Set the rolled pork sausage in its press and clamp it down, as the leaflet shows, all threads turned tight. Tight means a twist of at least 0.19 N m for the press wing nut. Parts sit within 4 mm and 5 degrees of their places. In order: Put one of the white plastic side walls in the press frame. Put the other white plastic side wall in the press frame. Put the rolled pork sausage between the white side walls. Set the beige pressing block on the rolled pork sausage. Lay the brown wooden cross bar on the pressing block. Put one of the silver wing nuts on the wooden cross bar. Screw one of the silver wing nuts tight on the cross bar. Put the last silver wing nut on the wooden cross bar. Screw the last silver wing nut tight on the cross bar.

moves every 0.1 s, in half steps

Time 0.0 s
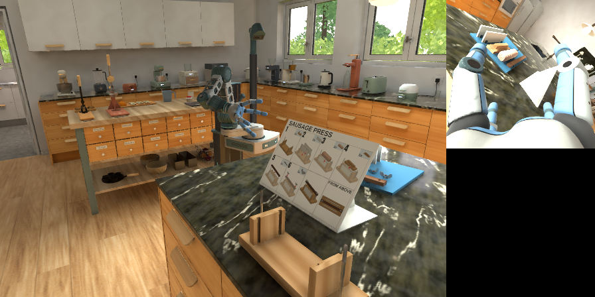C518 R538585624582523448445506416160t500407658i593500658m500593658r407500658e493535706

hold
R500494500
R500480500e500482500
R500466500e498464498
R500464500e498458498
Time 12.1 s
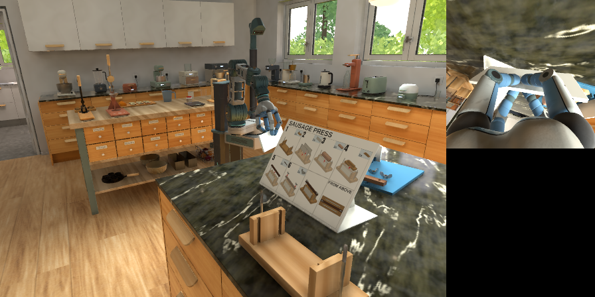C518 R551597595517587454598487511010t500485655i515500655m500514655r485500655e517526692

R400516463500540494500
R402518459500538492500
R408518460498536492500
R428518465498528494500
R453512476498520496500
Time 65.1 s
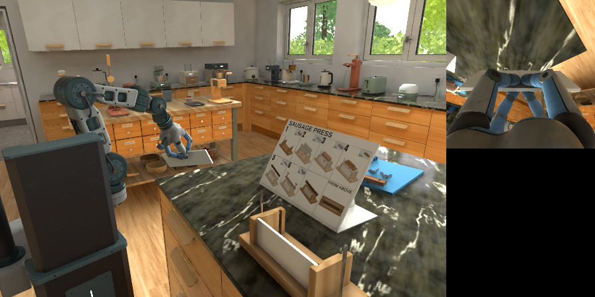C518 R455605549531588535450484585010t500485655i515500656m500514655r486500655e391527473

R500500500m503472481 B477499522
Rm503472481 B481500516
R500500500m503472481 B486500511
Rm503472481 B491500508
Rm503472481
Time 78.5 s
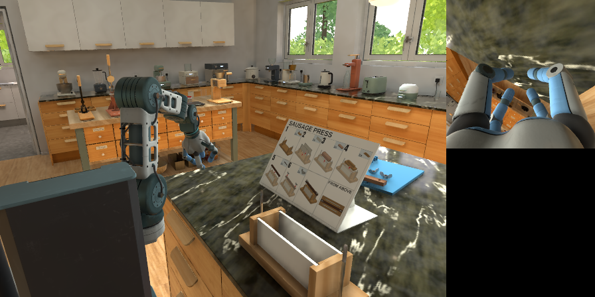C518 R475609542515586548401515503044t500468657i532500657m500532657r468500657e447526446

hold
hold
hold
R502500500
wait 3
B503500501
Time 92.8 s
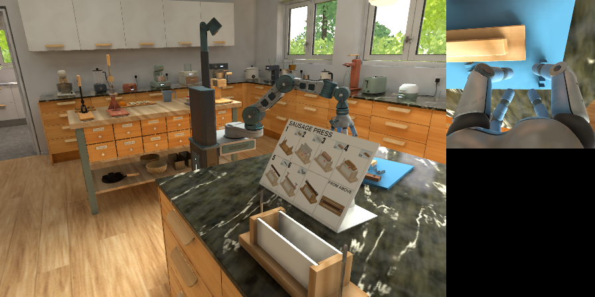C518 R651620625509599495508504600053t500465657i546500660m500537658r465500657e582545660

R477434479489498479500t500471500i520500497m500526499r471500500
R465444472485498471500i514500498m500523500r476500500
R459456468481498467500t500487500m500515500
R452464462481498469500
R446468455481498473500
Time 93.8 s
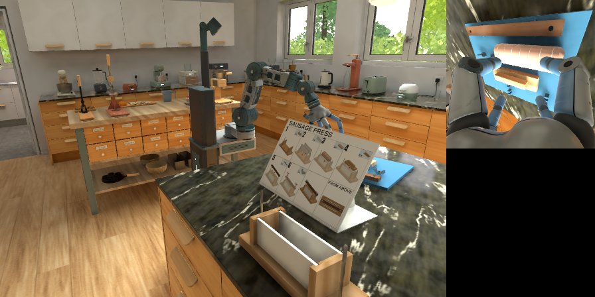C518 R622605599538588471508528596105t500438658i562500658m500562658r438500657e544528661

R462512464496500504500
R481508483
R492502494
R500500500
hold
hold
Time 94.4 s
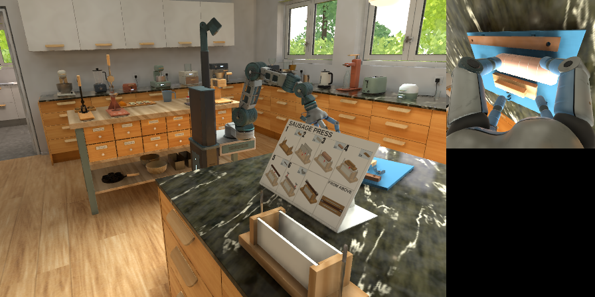C518 R619606596537588470508530595105t500438658i562500658m500562658r438500657e542528660

R504506496504500506500
R508512492507500512500
R515520485515500519500
R519524483519500525500
R519526481523500527500
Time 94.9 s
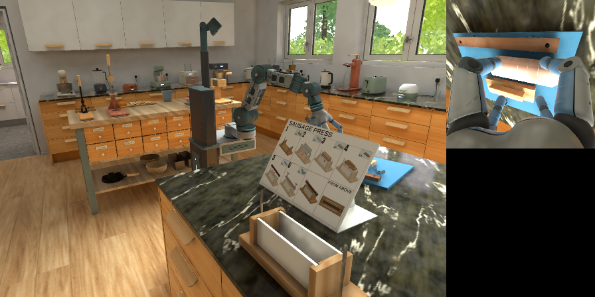C518 R621610593525594479504521598105t500438658i562500658m500562658r438500657e551533654

R519526483523500529500
R515526483523500529500
R515532485521500527500
R513540489515500519500
R508546492509500512500t500505500i495500500m500495500r506500500
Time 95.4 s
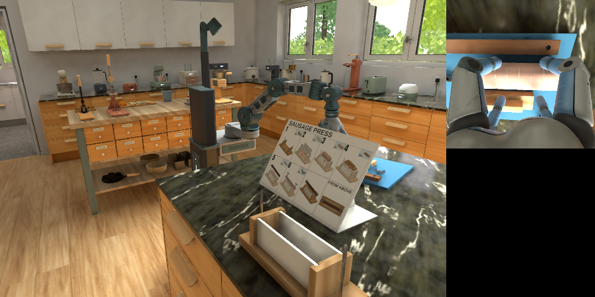C518 R624618590502600498501502600105t500438658i562500658m500562658r438500657e571550641

R502536496t500511500i488500500m500489500r512500500
R502526500t500512500m500489500r512500500
R500512500t500512500i488500500m500488500r512500500
Rt500499500m500488500r503500500
Rt500505499i493500499m500492499r508500499
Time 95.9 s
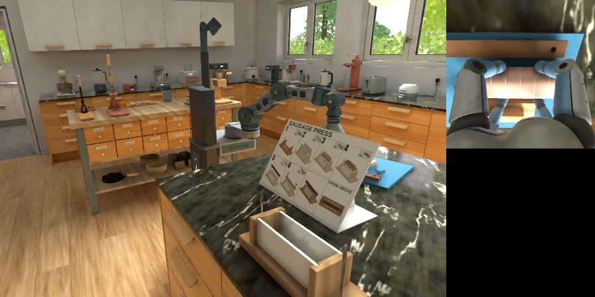C518 R624624589500600500501500600084t500448658i551500658m500551658r448500658e573553640

Rt500515496i479500495m500479495r522500495
R500502500t500524493i466500489m500467489r534500489
Rt500524493i464500488m500465488r536500488
hold
Ri467500489
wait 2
R500488502500502500500
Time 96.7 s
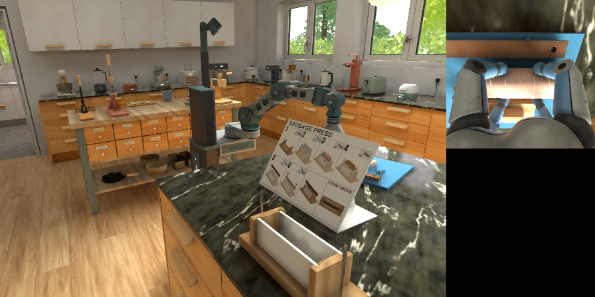C518 R624624589500600500501500600075t500453656i547500657m500547657r453500657e573553640

R496476504500504498500
R488460509496510494500
R473452519492516492500
R465452526489522485500
R459460530485526481500
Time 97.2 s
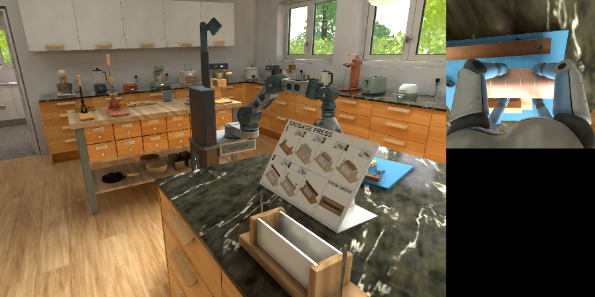C518 R620616593506600494513505599074t500453656i546500657m500547657r454500657e565542646

R455466528485528479500e414436550
R453470526487526477500e412448548
R453472522487524475500
R451474522487524475500
R449474520489526475500
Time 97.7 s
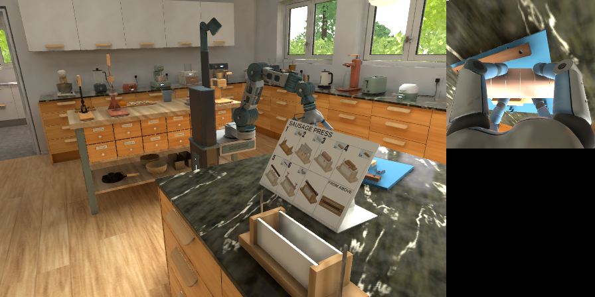C518 R609610598524594477538513592074t500454656i546500657m500546657r454500657e542528660

R445476518491526476500
R443474517495528478500
R439474517497528480500
R435472513503530484500
R429470511507534488500t500520495i468499488r532499488
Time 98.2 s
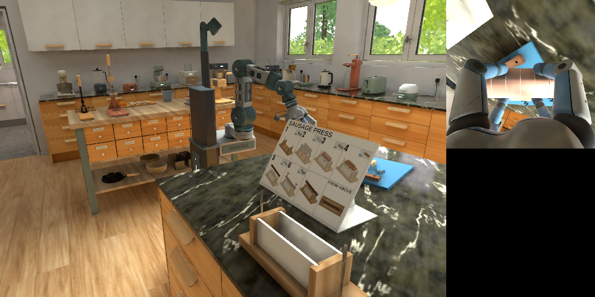C518 R594603602534587465563507578074t500454656i546500657m500546657r454500657e523525674

R428470507510536492500i468499488m499469489r532499488
R428470505510534494500i468499488m499469489r532499488
R428468499510534492500i468499489m499469489r532499489
R428466495508536492500i468499489m499469489r532499489
R430464489508536494500i468498488m499469489r532498488e471506521
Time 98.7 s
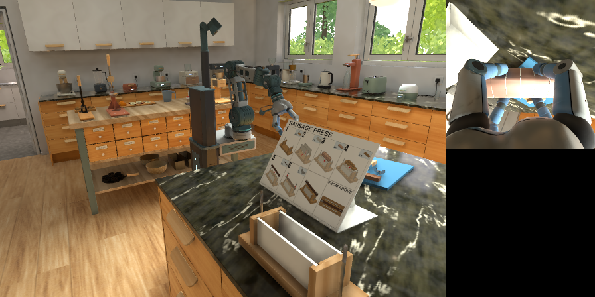C518 R575596603529588462584495554073t500454656i546500657m500546657r454500657e512527684

R439464483506534494500i468498488m499469489r532498488
R453468480504526494500t500519495i468498488m499469489r532498488
R469476483502518496500i468498488m499469489r532498488
R486486491502510498500i468498488m499469489r532498488
Ri468498488m499469489r532498488
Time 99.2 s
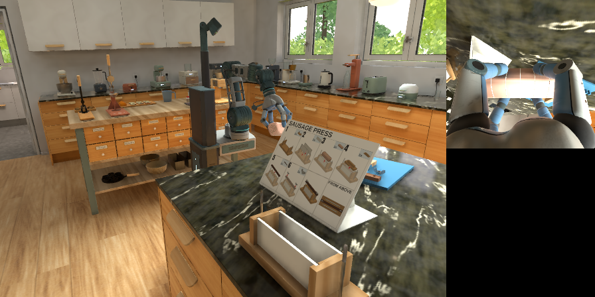C518 R564590599525588460593490534073t500454656i546500657m500546657r454500657e509527686

Ri468498488m499469489r532498488
R500496500i468498488m499469489r532498488
Ri468498488m499469489r532498488
Ri468498488m499469489r532498488 B498500500
Ri468498488m499469489r532498488 B491500499
Ri468498488m499469489r532498488 B481500499
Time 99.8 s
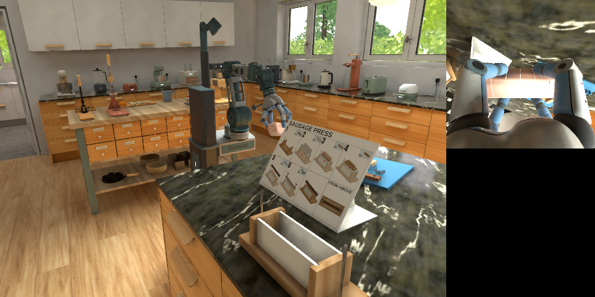C518 R563590598524588460593490534073t500454656i546500657m500546657r454500657e508527685

Ri468498488m499469489r532498488 B470500498
Ri468498488m499469489r532498488 B461500498
Ri468498488m499469489r532498488 B454500497
Ri468498488m499469489r532498488 B447500497
Ri468497488m499469489r532497488 B441500496
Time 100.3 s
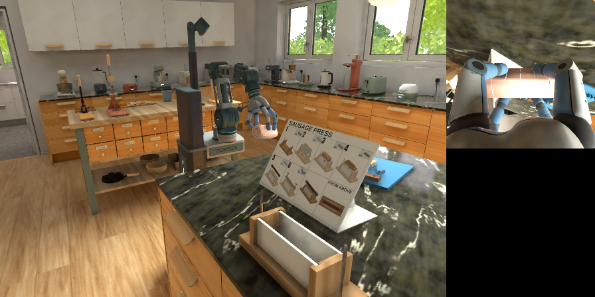C518 R542590588524588459594490533073t500454656i546500657m500546657r454500657e488527675

Ri468497488m499469489r532497488 B436500496
Ri468497488m499469489r532497488 B433500495
Ri468497488m499469489r532497488 B432500495
Ri468497488m499469489r532497488 B433500495
Ri468497488m499469489r532497488 B435500496
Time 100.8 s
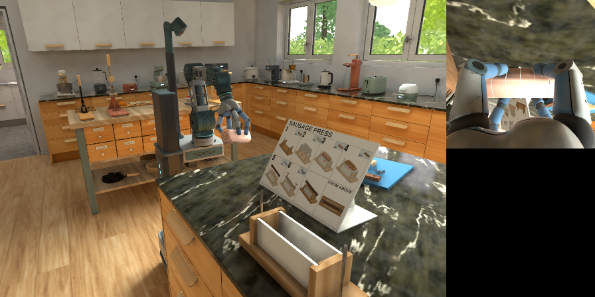C518 R508590570524588459594490532073t500454656i546500657m500546657r454500657e455527659

Ri468497488m499469489r532497488 B439500496
Ri468497488m499469489r532497488 B444500496
Ri468497488m499469489r532497488 B450500497
Ri468497488m499469489r532497488 B458500497
Ri468497488m499469489r532497488 B467500498
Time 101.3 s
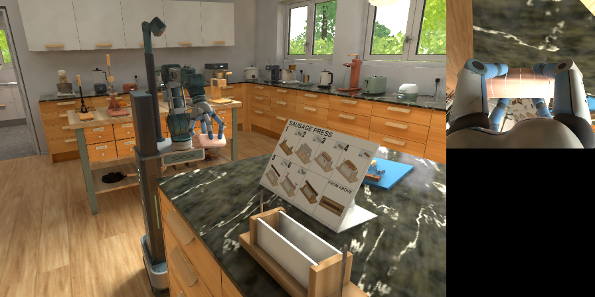C518 R480590557523588459595489531073t500454656i546500657m500546657r454500657e429527646

Ri468497488m499469489r532497488 B476500499
Ri468497488m499469489r532497488 B486500499
Ri468497488m499469489r532497488 B495500500
Ri468497488m499469489r532497488 B496500504
Ri468497488m499469489r532497488 B492500510
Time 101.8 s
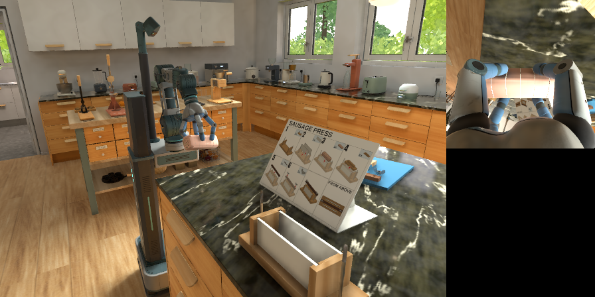C518 R474590554523588459595490531073t500454656i546500657m500546657r454500657e422527643

Ri468497488m499469489r532497488 B487500516
Ri468497488m499469489r532497488 B482500522
Ri468497488m499469489r532497488 B477500527
Ri468497488m499469489r532497488 B473499531
R498496502i468496488m499469489r532497488 B468499536
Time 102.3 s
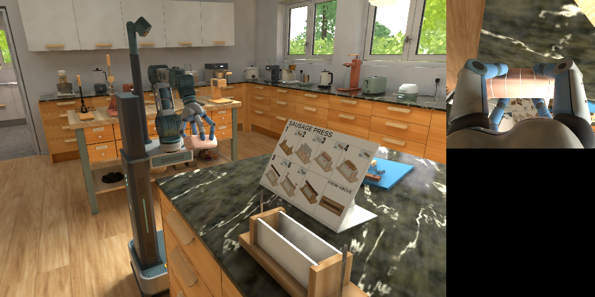C518 R473590555526588461592490539073t500454656i546500657m500546657r454500657e414527639

Ri468496488m499469489r532496488 B463499540
Ri468496488m499469489r532496488 B459498544
Ri468496488m499469489r532496488 B455498550
Ri468496488m499469489r532496488 B451498554
Ri468496488m499469489r532496488 B448497557
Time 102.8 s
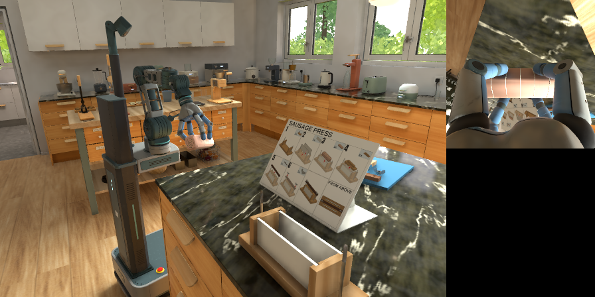C518 R472590556533588466584490554073t500454656i546500657m500546657r454500657e398527628

Ri468496488m499470489r532496488 B444497562
R502498502i468496488m499470489r532496488 B441496564
Ri468496488m499470489r533496487 B438496568
Ri468496488m499470489r533496487 B436496571
Ri468496488m499470489r532496487 B433495572
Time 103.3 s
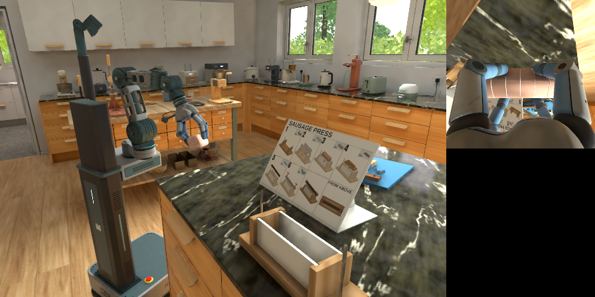C518 R469590557540588475567490573073t500454656i546500657m500546657r454500657e380527608

R498496500i468496488m499470489r532496488 B431495576
Ri468496488m499470489r532496488 B429495576
Ri468496488m499470489r532496488 B428495577
Ri468496488m499470490r532496488 B427494580
Ri468496488m499471490r532496488 B426494582
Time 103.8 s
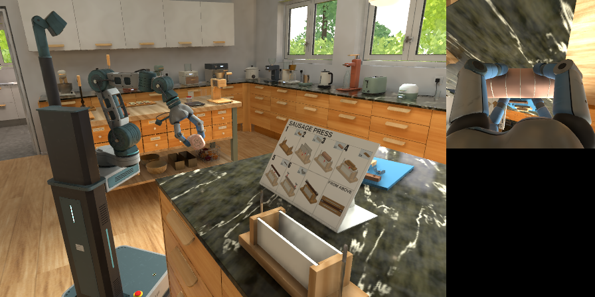C518 R466590556546588489542490590073t500454656i546500657m500546657r454500657e366527579

Ri468496488m499471490r532496488 B426494580
Ri468496488m499471490r532496488 B426494580
Ri468496488m499471490r532496488 B426494580
Ri468496488m499471490r532496488 B426494580
Ri468496488m499471490r532496488 B427494579
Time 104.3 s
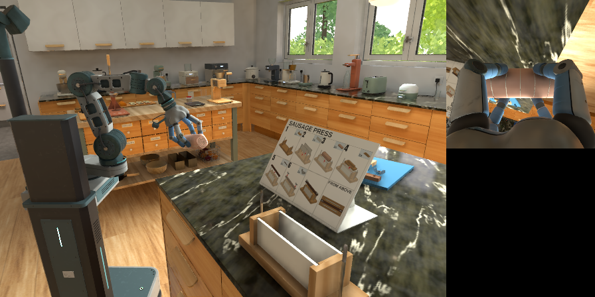C518 R463590555547588503513490599073t500454656i546500657m500546657r454500657e360527546

Ri468496488m499471490r532496488 B428494577
Ri468496488m499471490r532496488 B430494575
Ri468496488m499471490r532496488 B432494573
Ri468496488m499471490r532496488 B434495570
Ri468496488m499471490r532496488 B437495567
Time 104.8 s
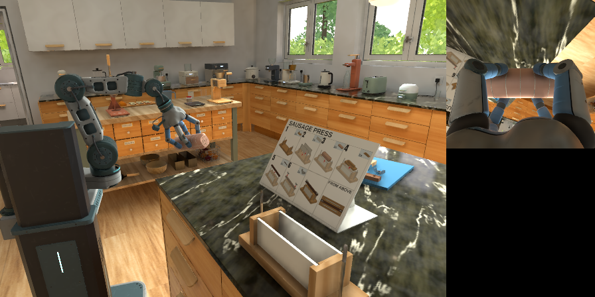C518 R460590553544588517483490598073t500454656i546500657m500546657r454500657e365527514

Ri468495488m499471490r532496488 B440495565
Ri468495488m499471490r532495488 B442496561
Ri468495488m499471490r532495488 B445496555
R500496498i468495488m499471490r532495488 B449497552
Ri468495488m499471490r532495488 B453497548
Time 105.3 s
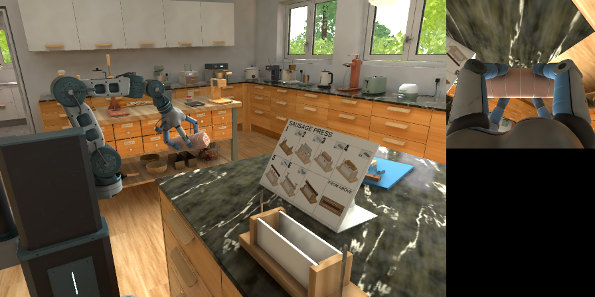C518 R459590551539588527460490591073t500454656i546500657m500546657r454500657e376527491

Ri468495488m499471490r532495488 B457497543
Ri468495488m499471490r532495488 B461498539
Ri468495488m499471490r532495488 B465498532
R500496500i468495488m499471490r532495488 B470499528
Ri468495488m499471490r532495488 B475499523
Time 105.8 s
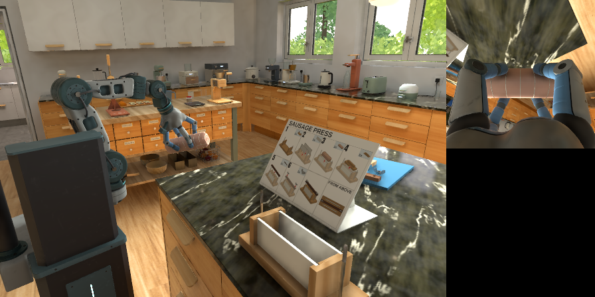C518 R458590550534588533446490583073t500454656i546500657m500546657r454500657e386527477

Ri468495488r532495488 B479499517
R498496498i468495488r532495488 B483499514
Ri468495488r532495488 B488500509
Ri468495488r532495488 B494500504
Ri468495488r532495488 B496500500
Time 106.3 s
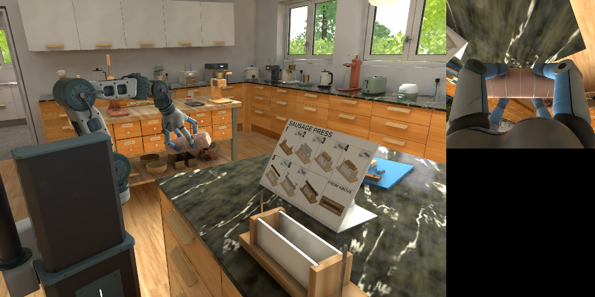C518 R459590548532588535442490581073t500454656i546500657m500546657r454500657e390527471

Ri468495488r532495488 B490500490
Ri468495488r532495488 B477500474
R506496494i468495488m499472491r532495488 B463501453
R506496492t500520496i468495488r532495488 B453503436
Ri468495488r532495488 B446504427
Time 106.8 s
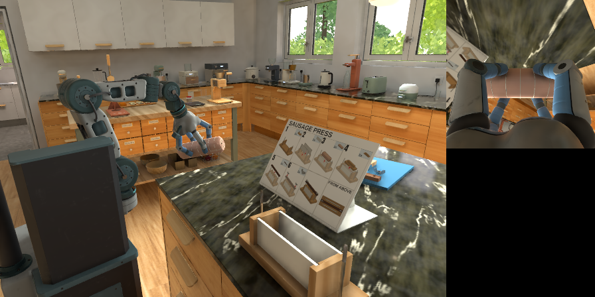C518 R478590527536588531451490586073t500454656i546500657m500546657r454500657e402527459

R498496496t500520495i468495487m499472490r533495487 B444505426
Ri468495488m499472491r533495488 B446505430
Ri468495488m499472491r533495488 B452504439
Ri468495488m499472491r533495488 B461503454
Ri468495488m499472491r533495488 B474502469
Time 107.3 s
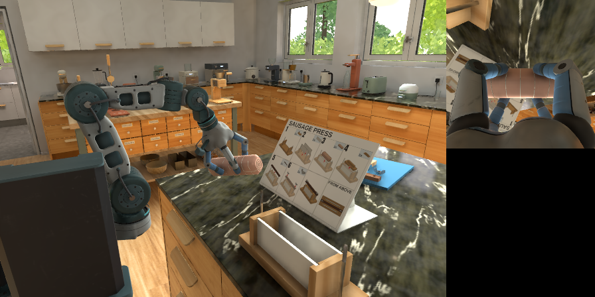C518 R508590479542588522472489595073t500454657i546500657m500546657r454500657e418527431

Ri468495488m499472491r533495488 B488502487
R496496508i468494488m499472491r533495488
Ri468494488m499472491r533494488
Ri468494488m499472491r533494488
Ri468494488m499472491r533494488
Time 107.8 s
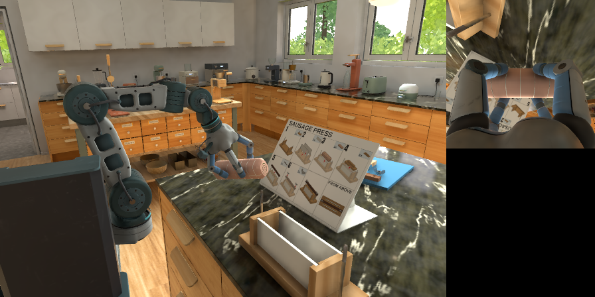C518 R511590475542588521474490596073t500454657i546500657m500546657r454500657e419527428

Ri468494488m499472491r533494488
Ri468494488m499472491r533494488
Ri468494488m499473491r533494488
Ri468494488m499473491r533494488
Ri468494488m499473491r533494488
Ri468494488m499473491r533494488
R502490492500502500500i468494488m499473491r533494488 B500500500
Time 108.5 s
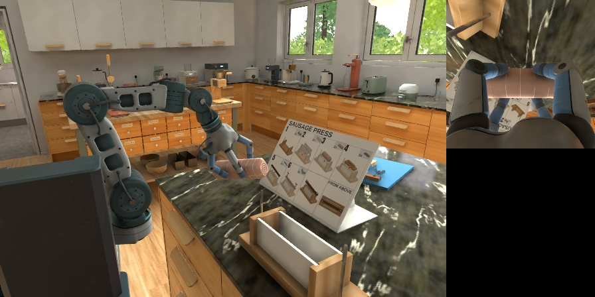C518 R511590475542588521474490596073t500454657i546500657m500546657r454500657e419527428

R509478480502504500500i468494488m499473491r533494487
R520462461504508500500i468494488m499473491r533494487
R531448439504512502500i468494488m499473491r533494487
R540442424502516500500i468494488m499473491r533494487
R546446416500518498500i468494488m499473491r533494487
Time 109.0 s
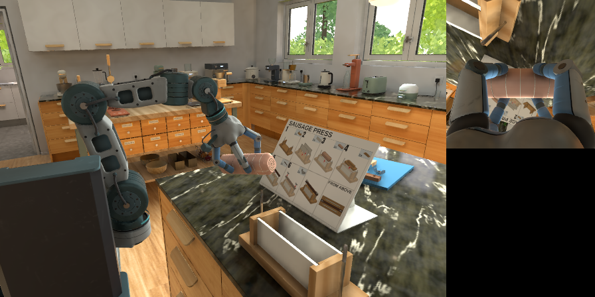C518 R517580463543588519482487598073t500454657i546500657m500546657r454500657e421527426

R546452412498518498500i468494488m499473491r533494487
R548460408494520496500t500521494i468494488m499473491r533494487
R550470406492520498500i468494488m499473491r533494487
R550480408490520502500i468494488m499473491r533494487
R552490408491520512500i468494488m499473491r533494487
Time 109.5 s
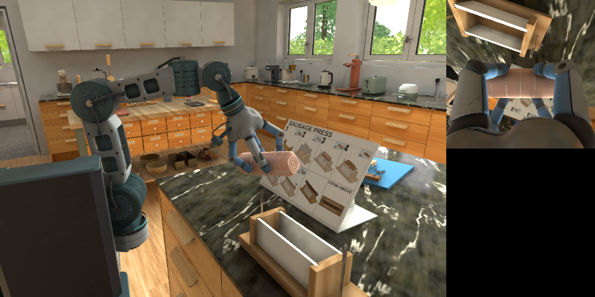C518 R530572439546589507499493600073t500454657i546500657m500546657r454500657e429525426

R552502412493518522500i468494488m499473491r533494487
R548516416497516530500i468494488m499473491r533494487
R545528426499516532500i468494488m499473491r533494487
R539542436499516532500i468494488m499473491r533494487
R535558446501516532500i468494488m499473491r533494487
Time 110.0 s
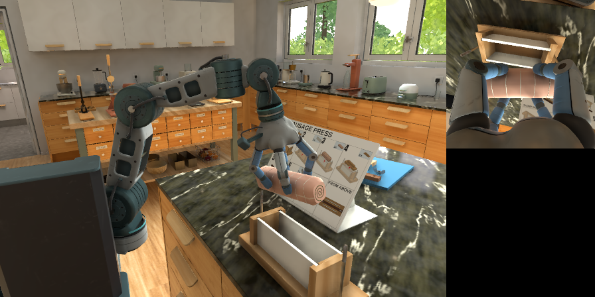C518 R541578417521598499516498599073t500454657i546500657m500546657r455500657e457530423

R526570457503514530500i468494488m499473491r533494487e591548472
R520578467503514526500i468494488m499473491r533494487e573546473
R511568480503510518500i468494488m499473491r533494487e549534484
R506546494502506508500i468494488m499473491r533494487
R502522498i468494488m499473491r533494487
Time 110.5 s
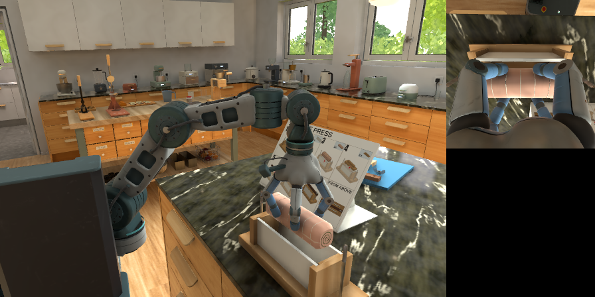C518 R545596410500600500526500597073t500454657i546500657m500546657r454500657e474539418

Ri468494488m499473491r533494487
R498498500500500500500i468494488m499474491r533494487
Ri468494488m499474491r533494487
Ri469494488m499474491r533494487
Rt500516496i471493489m499476492r530493488
R498498502t500513497i474493491m499480494r527493490
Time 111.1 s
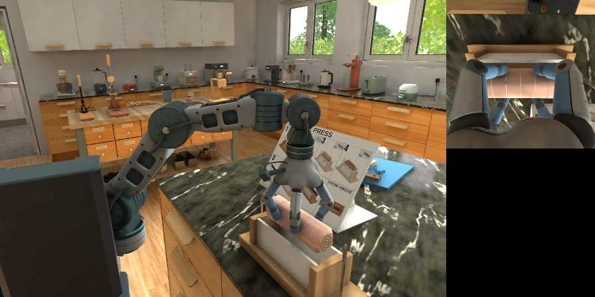C518 R545598410500600500526500596073t500454657i546500657m500546657r454500657e474539418

R498500504t500511498i477493492m499482495r524493492
R496502504t500510498i479493493m499484496r522493493
R496502504i480493494m499486496r521493493
R498504502i481493494m499486497r520493494
R500506502i482493495m499487497r519493494
